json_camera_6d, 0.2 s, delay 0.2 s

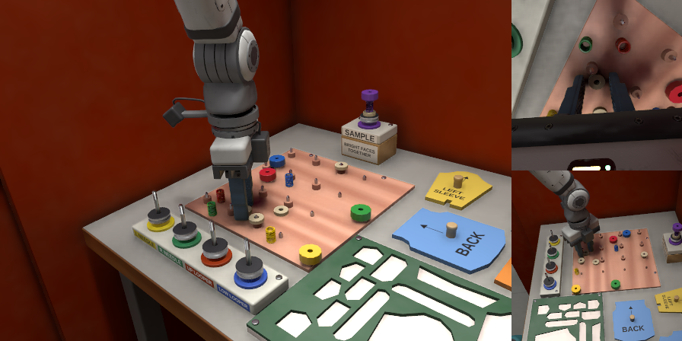R -18 51 692, 9 89 45, 16 -46 87, 31. Base. Camera 368, -9 -89 -45
{"arm": {"position": [-0.018, 0.051, 0.692], "rotation": [-0.983, 0.006, 0.184, 0.161, -0.458, 0.874], "gripper": 0.031}, "base": [0.000, 0.000, 0.000]}

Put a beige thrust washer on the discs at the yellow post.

{"arm": {"position": [-0.018, 0.051, 0.692], "rotation": [-0.983, 0.006, 0.184, 0.161, -0.461, 0.873], "gripper": 0.013}, "base": [0.000, 0.000, 0.001]}
